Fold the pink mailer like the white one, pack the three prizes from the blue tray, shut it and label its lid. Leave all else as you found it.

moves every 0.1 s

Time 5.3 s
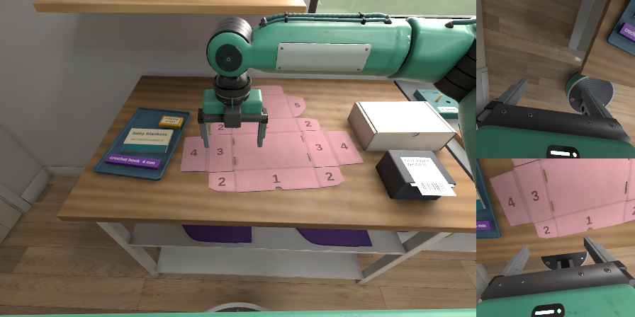C549 R497594339500600499600500502110e590538328 L360589315504600502600496506110e339563227 E499549

L504504498501497497500
L505506499501497497500
L505506500501497497500e501509501
L506506500501498496500e501511501
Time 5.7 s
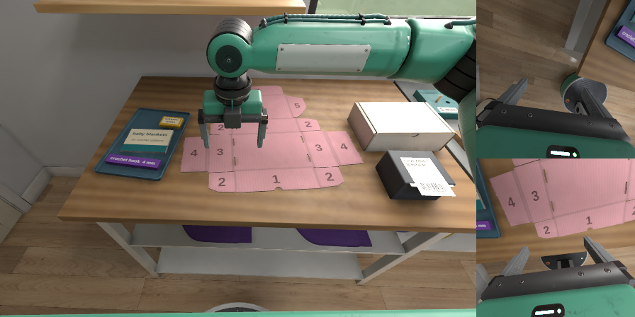C549 R497594339500600499600500502110e590538328 L362592315508600504599491510110e339567226 E499549

L508507501501498496500e501509502
L510508501501497496500e501510501
L511508502501497495500e501512502
L512508503501498495500e502513505
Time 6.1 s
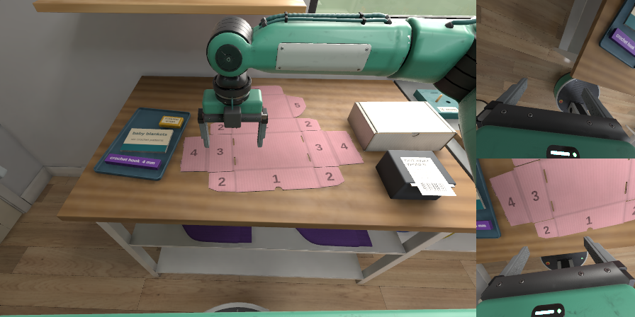C549 R497594339500600499600500502110e590538328 L366595316515599505598484514110e340572227 E499549

L514508504501498495500e502512505
L517508505501498495500e502512506
L519508506501499494500e502513508
L520507508501499494500e503515511
